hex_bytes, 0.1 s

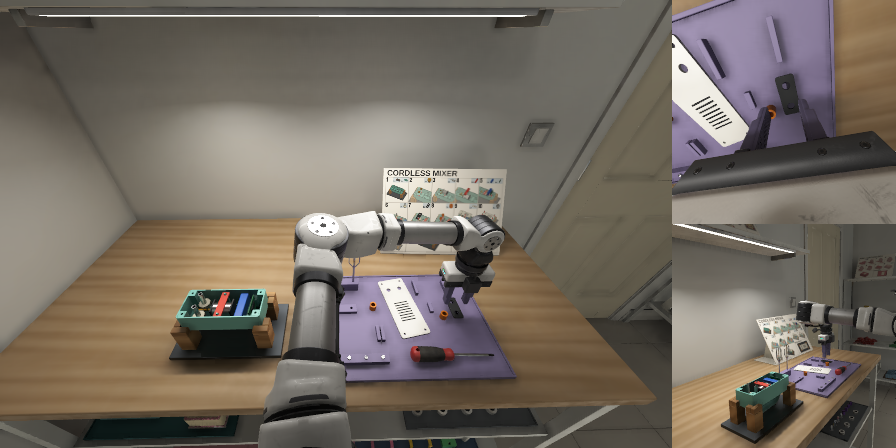R 323 572 429, 2 100 -1, 100 -2 0, 40. Base. Camera 637, 0 60 80, 100 0 0

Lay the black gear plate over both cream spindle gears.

80382A824800800800A2F800800800
